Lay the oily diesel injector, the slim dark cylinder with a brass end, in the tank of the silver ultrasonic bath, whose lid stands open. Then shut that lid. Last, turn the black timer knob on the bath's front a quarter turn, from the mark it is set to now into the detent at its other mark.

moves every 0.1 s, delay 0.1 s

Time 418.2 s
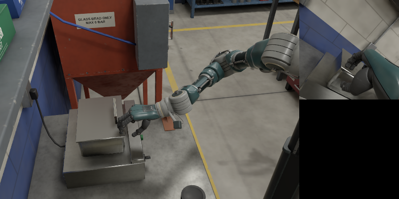C539 R472689439444583492418444488038t515520625i524573625m507574626r490540566l478539560e573662511

Rm499498500
hold
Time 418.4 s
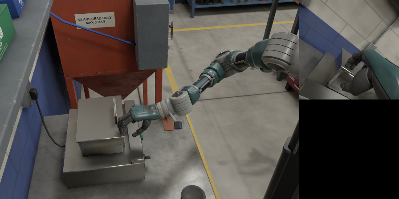C539 R472689439444582492418443488039t515520625i524573625m506575626r490540566l478539560e573662511

R501501500t500504500m500499500
R509497501500501499500t500505499i499498499m500497499l501500499
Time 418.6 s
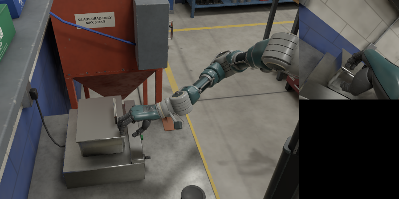C539 R472689439444582491419443488039t515520625i524573625m506575626r490540566l478539560e573662511

R519494501499503500500t500508498i499496499m500496498r500500498l501501498
R528497499496508502500t500507499i499495500m500495499r500500497
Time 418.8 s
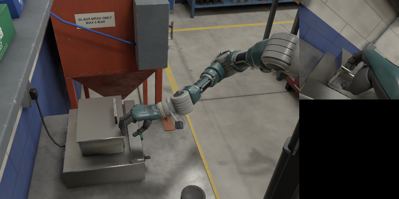C539 R474689439444583492418444489034t515524624i524572625m506574625r490540566l479539560e574662511

R533504496493514503500t500506499i500496500r500500497l500500498e535533481
R533510493490518503500t500497501i501500501m500500501r500500501l500499501e539540469
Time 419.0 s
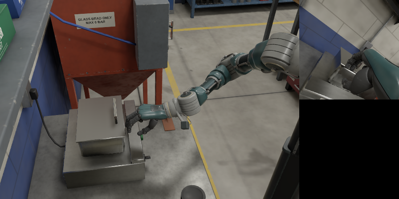C539 R480689440442581493418442497026t515528623i523569625m506571624r490540564l479540558e580665510

R531514492490519504500t500499500i500499500m500499500e541540462
R527517493490520504500t500495501i500501500m500499500l500500502e540536457
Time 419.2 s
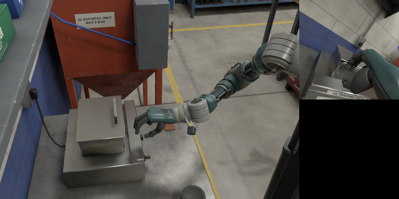C539 R487691438440580495420441512026t515528624i524569625m506571625r490540564l479539558e588674504

R524519493490520504500e535529457
R520521494490520504500e522520466
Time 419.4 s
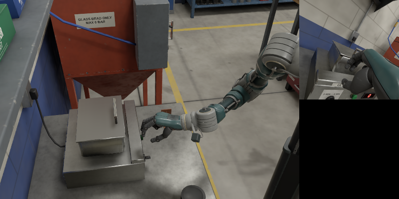C539 R492695438437578498425440528028t515527624i523568625m506570625r490540566l479539559e597682495

R517522496490520504500e508513477
R513524498490520504500e497509483
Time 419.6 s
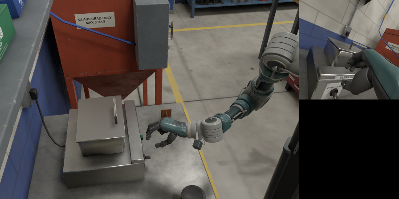C539 R496699437435576501432441543029t515525624i523569625m506569625r490540566l479539560e602686487

R509526498490520504500e491509484
R507527498490520504500e486508484
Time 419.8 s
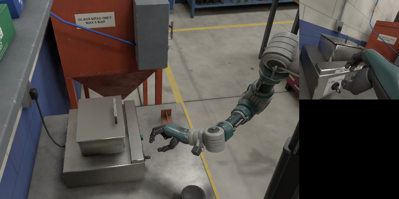C539 R498705437433574505441443557029t515525624i523569625m506569625r490540566l479539560e602688483

R505528498490519504500e482508484
R503526499490518504500e480507486
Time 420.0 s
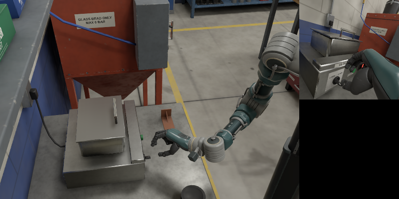C539 R499710436432573509451446569029t515525624i523569625m506569625r490540566l479539560e599690480

R503524500491517503500e480506487
R502518500493513502500e487504487
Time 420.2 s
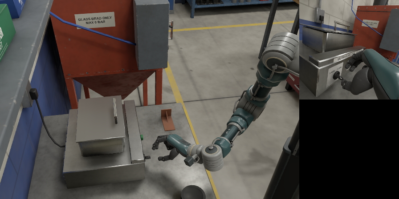C539 R499716436431572512462451578029t515525624i523569625m506569625r490540566l479539560e596691477

R502513500496509502500
R502506500498505501500
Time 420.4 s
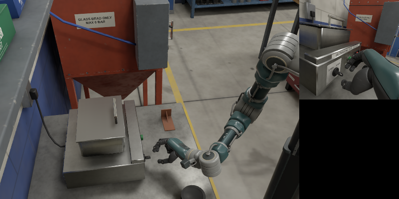C539 R499720437432571515470454583029t515525624i523569625m506569625r490540566l479539560e593692474

R502502500
hold
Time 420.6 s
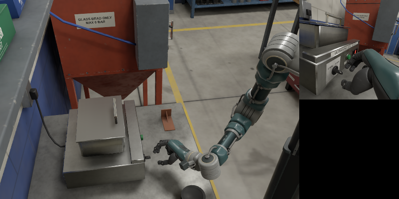C539 R500721437432571516473455585029t515525624i523569625m506569625r490540566l479539560e593693472

hold
hold
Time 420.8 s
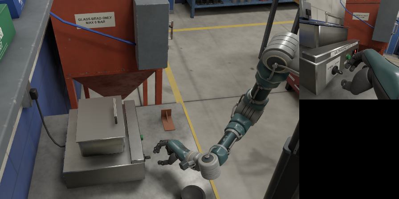C539 R500721437432571516473455585029t515525624i523569625m506569625r490540566l479539560e593693472

hold
R500499499
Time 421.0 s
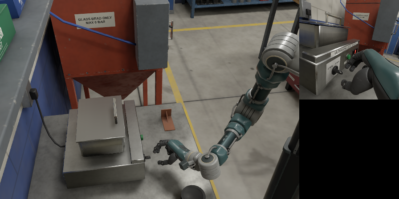C539 R499721437432571516473455585029t515525624i523569625m506569625r490540566l479539560e593693472

hold
R500499499
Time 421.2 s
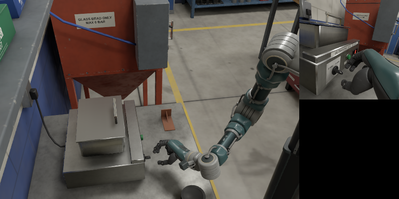C539 R499721436432571516473455585029t515525624i523569625m506569625r490540566l479539560e593693472

hold
hold
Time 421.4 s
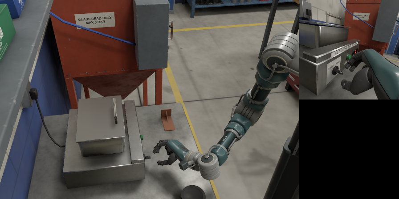C539 R499721436432571516472455585029t515525624i523569625m506569625r490540566l479539560e593693471

hold
R495503502
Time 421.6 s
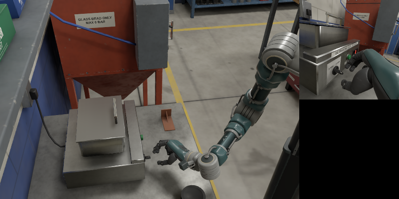C539 R499721436432571516473455585029t515525624i523569625m506569625r490540566l479539560e593693471

R489506504
R485508506
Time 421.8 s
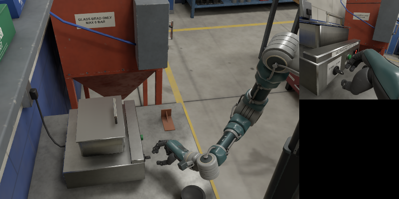C539 R498722437432571516473455585029t515525624i523569625m506569625r490540566l479539560e592693471

R485508506t500503500i500498500m500498500
R486507505t500505500i500496500m500496500
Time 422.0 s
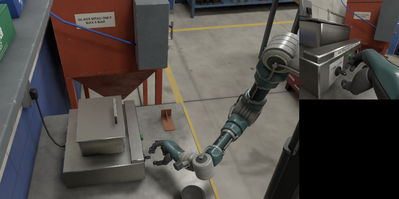C539 R494724438432571516473455585029t515525624i523569625m506569625r490540566l479539560e590693471

R489505504
R494503502t500504500i500496500m500496500
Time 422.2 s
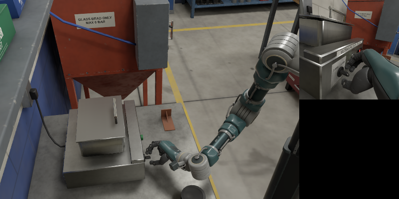C539 R491725439432571516473455585024t515528624i523567625m506567625r490540566l479539560e588693471

Rt499504500i500501500m500496500
hold
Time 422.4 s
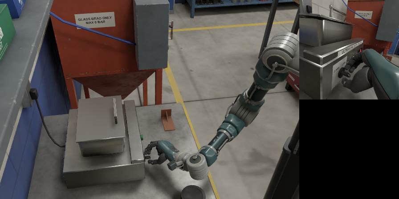C539 R490725440432571516473454585020t516530624i523565625m506565625r490540566l479539560e588693470

Rt500503500m500496500
Rt500504500m500496500
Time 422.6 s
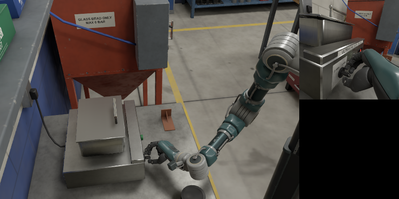C539 R490725440432571516473455585017t515532624i523566625m506562625r490540566l479539560e587693470

Rt500504500
R500500500497499499500t500504500m500496500
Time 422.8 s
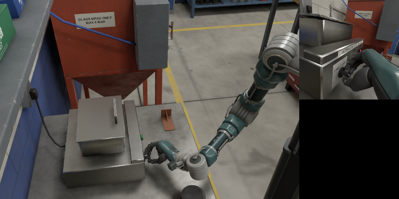C539 R490725440432571516473455585014t515534624i523566625m506560625r490540566l479539560e587693470

R500500501492499498500t500505498i500499500m500498499
R500500502486500498500t502518493i499492498m500492496r500500498l500500498
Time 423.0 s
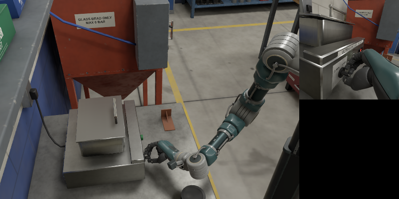C539 R490725440432572514472457586013t515535625i523566625m506560625r490540566l479539560e588693471

R499500502480500497500t504530486i499486496m499486493r500500497l501500497e506497510
R499500503477500496500t505534483i498484495m499484492
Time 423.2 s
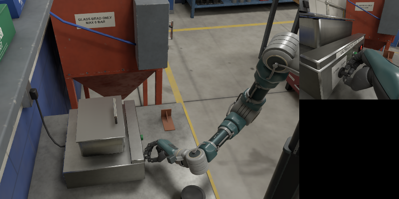C539 R490725440433574506472467590012t515536624i523566625m506560625r490540565l478539559e589693472

R500500503476500496500r500500497l501501497
R500501503475500496500i499483494r500500497
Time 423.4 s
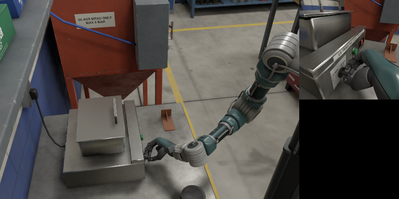C539 R490725440435576493471484594010t515537623i522566625m505558624r490540563l479539557e591692474

R500501504475500496500t504531484l500500498
R499501504475500496500t503530485i499482493r500500497l500500498e508495514
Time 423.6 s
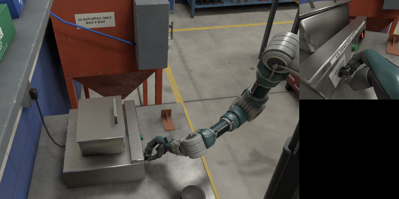C539 R490725440437575479471502596009t516538623i523566625m505558624r490540561l479540555e593692476

R499502503475500496500e507494515
R499502503475500496500r500501497l500501498
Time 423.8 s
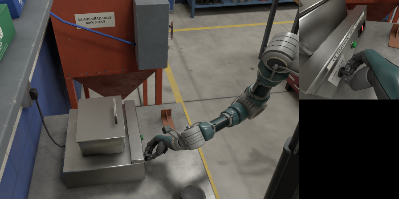C539 R490725440439572466471519594009t516538623i523566625m505558624r490540560l479540554e596691479

R500503503475500496500
R500503503476500496500
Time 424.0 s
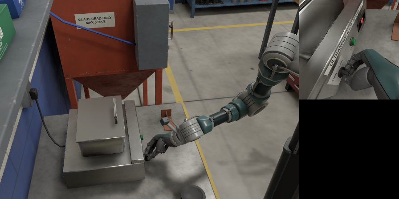C539 R490725441441566454472536589009t516538623i523566625m505558624r490540558l479540553e597689481

R500504503476500496500t502531485i499482494r499501499l500501498e505491516
R500504503476500496500e503491517
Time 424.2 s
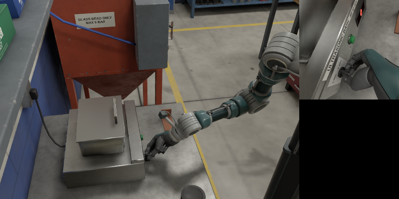C539 R490725441443559443473552581009t516538623i523566625m505558624r490541558l479541552e599688484

R500505502476500496500e503491516
R500504502480501497500r500501499e502492513
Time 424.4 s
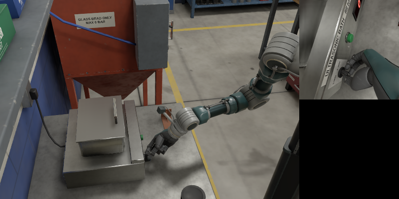C539 R490725441444550433474566571009t516537623i523565625m505558624r490542557l478541551e600686487

R500504501485501498500
R500503501491500499500
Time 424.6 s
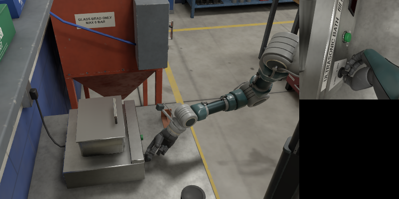C539 R490725441445541428476575561009t516537624i523565625m505558624r490542556l478541551e601685490

R500502500
hold
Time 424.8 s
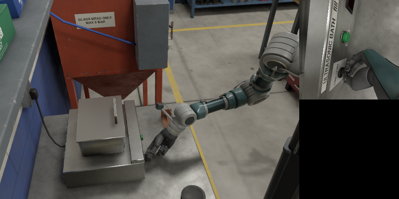C539 R490725441445537425476579557009t516537624i523565625m505557624r490542556l478541551e601684491

hold
Rt500517494i499491498m500493497
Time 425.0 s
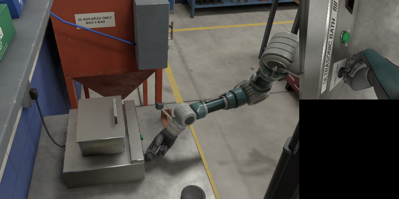C539 R490725441445537425476579557009t516537624i523565625m505557624r490542556l478541551e601684491

Rt500499500i500499500m500499500
Ri500501500m500501500
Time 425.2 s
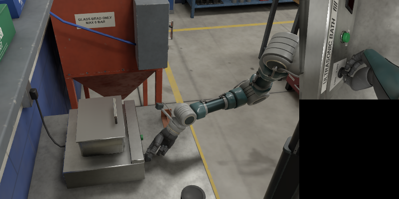C539 R490725441445537425476579557010t516537624i523565625m506558624r490542556l478541551e601684491

Rt500499500i500503500m500502500
hold
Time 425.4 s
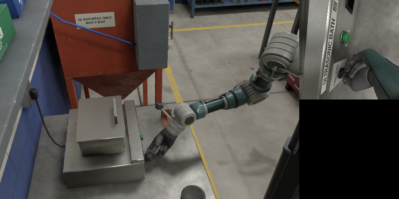C539 R490725441445537425476579557012t516534624i523564625m506558624r490542556l478541551e601684492

hold
R505498501t500495499i500505500m500506500r500500501l500500501
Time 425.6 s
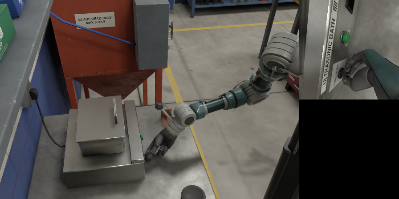C539 R490725441445537425476579557015t516534624i523567625m506559624r490542556l478541551e601684491

R512495506t500489499i501507500m500509500r500500503l500499503
R519488510501500500500t499488500i501505500m500509501r500499503e514488516
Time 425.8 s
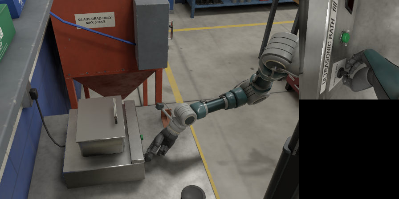C539 R491725442445538425476579557019t516532624i523570625m506562624r490542557l478541551e601683492

R524481511504500501500t499493501i501501500r500498507l501498506e515480524
R525472509508500501500t499495501i500502500m501506501l500499504e516481521
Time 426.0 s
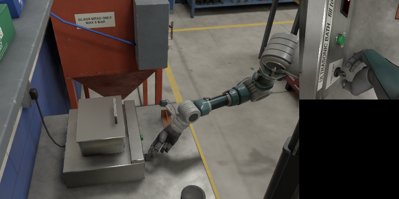C539 R495722444445538426476578558032t515524624i523573625m506568625r490542559l478540554e605681494

R524463506512500502500t500492500i500508500m501510500r500500504l500500503e515487512
R522460502514500502500t500487500i500514500m501515500r500500502l500500502e511493507
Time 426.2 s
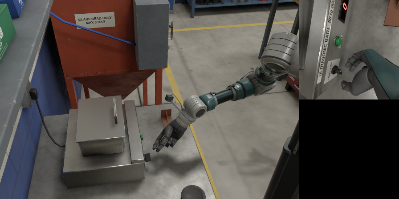C539 R500716446445543428476574563036t515521624i524574625m506571626r490540564l478539557e608677499

R519463500514500502500t500483500i500517500m500517500r500500502e506494506
R514470500512500502500t500487500i500511500m500513500l501499502
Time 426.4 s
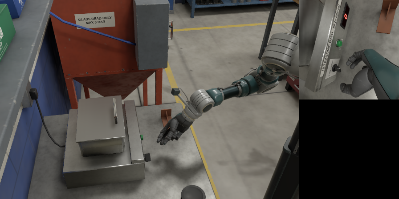C539 R505708447444549433474566570054t515513624i524583625m507581625r490540564l478540558e611675500

R510478500509500502500i500505500
R506487499505500501500
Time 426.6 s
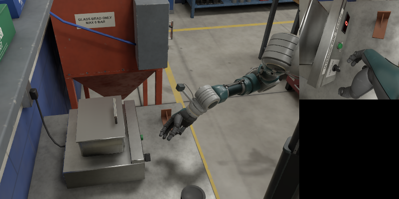C539 R508703448443554438474560576071t515505624i524591625m506589626r490540566l478539559e612674501

hold
hold
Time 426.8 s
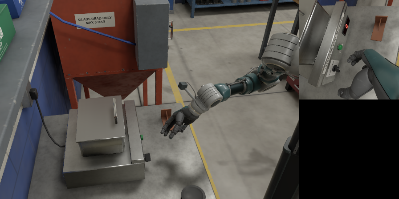C539 R509701448443555439474558577073t515503624i524591625m507591625r490540566l479539559e612674501

hold
hold
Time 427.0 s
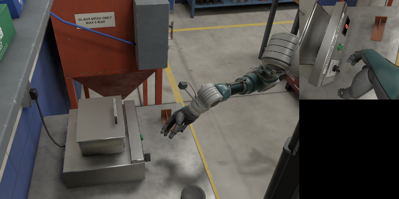C539 R509701448443555439474558577073t515503624i524591625m507591625r490540566l479539559e612674501

hold
R501500497
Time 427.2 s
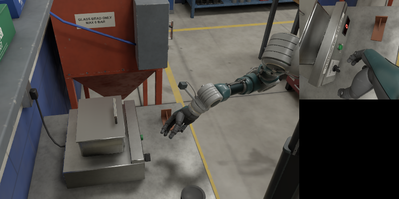C539 R509701448443555439473558577073t515503624i524591625m507591625r490540566l479539559e612674501

hold
R500500498
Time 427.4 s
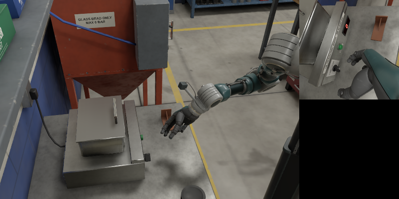C539 R509701447443555439473558577073t515503624i524591625m507591625r490540566l479539559e612674501

hold
hold
